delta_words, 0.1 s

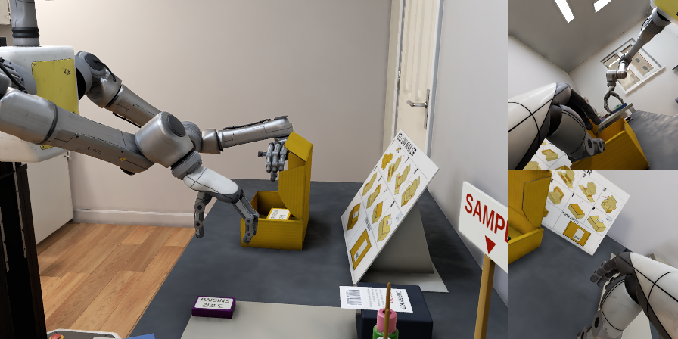R -64 388 968, 2 100 8, 99 0 -14, 82, tips 11 2 134, 25 100 136, 7 101 135, -12 101 131. L 53 402 1467, -14 59 -80, 10 81 58, 23, tips 15 -31 135, 25 -70 135, 6 -71 135, -11 -71 131. Base. Camera 1275, 0 26 97, 100 1 0

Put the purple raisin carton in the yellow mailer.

R left 8 down 6 near 53 tipaway 0 open 1t500499500i500501500m500501500r500501500 L right 0 open 1t500500499i500500500m500500500r500499500 B500500500
